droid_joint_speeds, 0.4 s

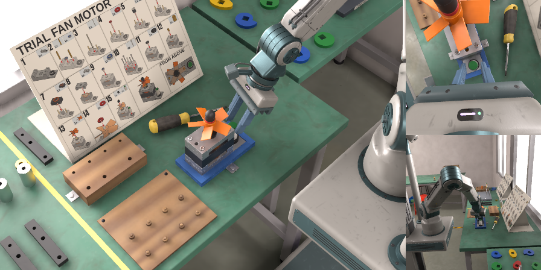R joints -129 -49 -106 141 -73 24 4, 399 148 74, 12 42 -90, 96 -27 1, 34. Torso joints 495. Base. Camera -168 802 1117, 45 -43 -78, -69 -72 0

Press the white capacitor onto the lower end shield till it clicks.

[0.39, 0.08, 0.68, -0.17, 0.77, 0.80, -0.52, 0.69, 0.000, 0.000, 0.000, 0.000]
